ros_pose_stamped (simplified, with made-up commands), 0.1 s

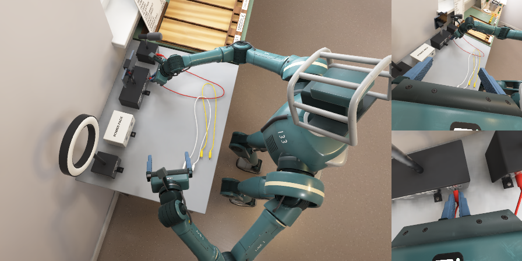R 668 -207 849, 55 -1 -84, 0 -100 1, 10. L 464 207 1116, 30 -81 -50, -94 -34 -1, 110. Base. Camera 370 396 1985, 3 -33 -94, -97 -24 5
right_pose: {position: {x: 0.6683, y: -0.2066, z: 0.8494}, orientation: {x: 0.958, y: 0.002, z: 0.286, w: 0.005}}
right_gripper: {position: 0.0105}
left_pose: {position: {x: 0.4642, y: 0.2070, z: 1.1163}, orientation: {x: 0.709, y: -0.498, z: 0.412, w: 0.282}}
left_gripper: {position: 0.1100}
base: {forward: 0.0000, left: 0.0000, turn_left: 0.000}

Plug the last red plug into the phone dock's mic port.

right_pose: {position: {x: 0.6810, y: -0.2072, z: 0.8502}, orientation: {x: 0.954, y: -0.002, z: 0.299, w: 0.008}}
right_gripper: {position: 0.0000}
left_pose: {position: {x: 0.4648, y: 0.2069, z: 1.1159}, orientation: {x: 0.709, y: -0.498, z: 0.411, w: 0.283}}
base: {forward: -0.0001, left: 0.0000, turn_left: 0.000}
